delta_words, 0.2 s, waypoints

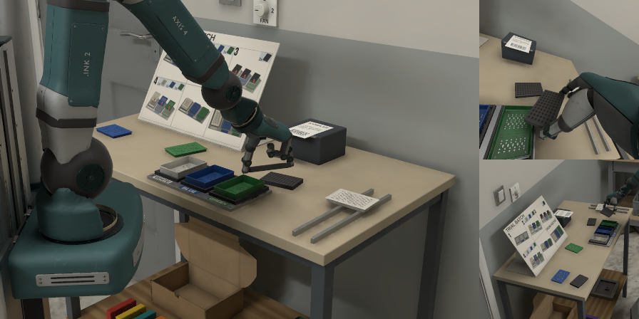R 61 492 1280, -5 96 29, 96 -4 29, 58, tips 15 -3 125, 15 96 127, 6 45 64. Base. Camera 581, 0 35 94, 100 0 0

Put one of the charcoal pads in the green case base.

R left 15 away 10 tipnear 5 ccw 8 tipright 2 close 15t499506501i500495501m500500499 B500500500
